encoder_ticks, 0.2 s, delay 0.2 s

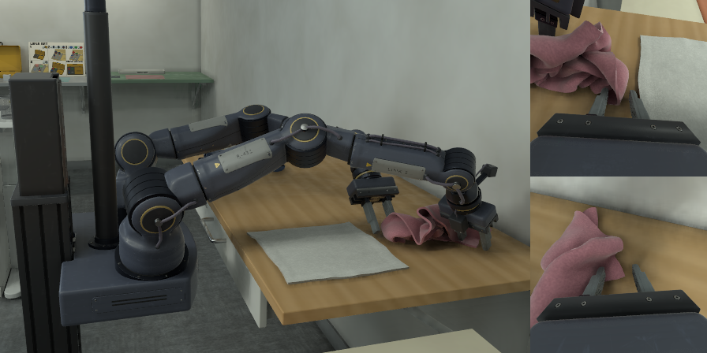R joints -3 69 -68 37 74 67 -60, 757 -331 887, 50 25 -83, 38 -93 -5, 49. L joints -8 79 54 49 -38 53 -48, 591 -223 890, 2 -71 -71, -100 -3 0, 38. Torso joints 436. Base. Camera -44 -1271 1354, 29 91 -28, 95 -30 3
2012,2831,1274,2472,2890,2810,1363,49,1953,2945,2664,2611,1619,2653,1496,38,436,0,0,2048

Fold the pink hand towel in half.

2012,2833,1275,2471,2890,2809,1366,46,1952,2945,2664,2610,1619,2654,1497,35,435,0,0,2048
